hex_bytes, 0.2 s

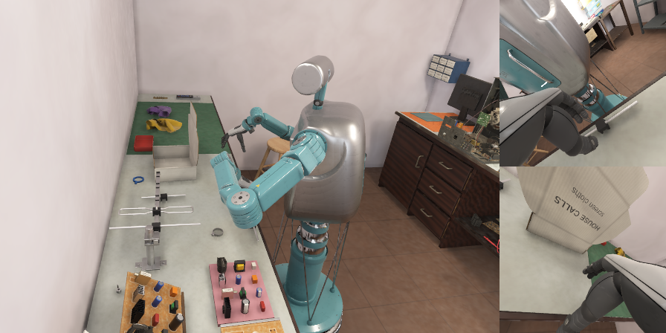R -13 784 1663, 0 100 0, -96 0 27, 96, tips 15 -12 123, 21 106 124, 4 106 125. L 60 781 1133, 1 100 0, -94 1 -33, 38, tips 15 -21 124, 21 -73 126, 4 -74 126. Base. Camera 886, 4 47 88, 100 -9 0

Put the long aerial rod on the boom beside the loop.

8008008008008008000008008008008008008008008008008356DE8CC7DC7FE92C9B4800800800800800800800800800800800800
